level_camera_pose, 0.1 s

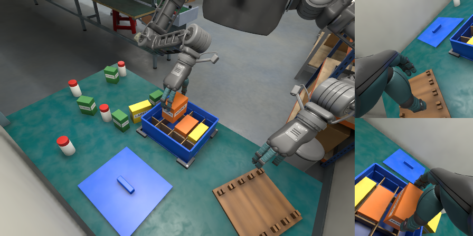R 31 464 503, -1 100 1, -62 0 -78, 83, tips 15 -1 125, 24 97 126, 6 96 125, -10 43 56. L 301 452 275, 0 100 -1, 82 0 57, 70, tips 15 -4 124, 24 -89 126, 7 -89 126, -10 -40 66. Base. Camera 630, 6 74 67, 100 -8 0
R508616376499600501438500422083t500500500i500500500m500500500r500500500 L575613319500600499582500557070t500500500i500500500m500500500r500500500 B500500500

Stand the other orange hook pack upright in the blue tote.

R508621376499600501438500422068t500514501i499494501m500493500r500499500
